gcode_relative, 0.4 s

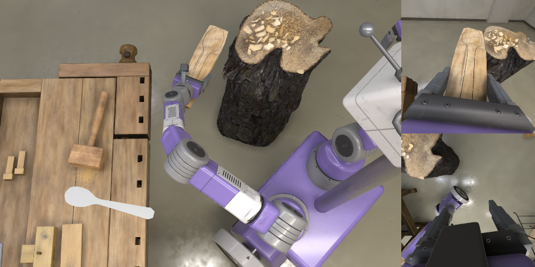R 136 -530 1105, 0 0 -100, -57 -82 0, 94. L 594 -67 916, 29 -77 -56, -94 -35 0, 80. Camera 102 428 2371, 21 -22 -95, -72 -70 0

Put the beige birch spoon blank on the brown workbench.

T2 G91 G1 X11.3 Y95.4 Z-2.4 A-0.3 B0.0 C8.3 S70.0
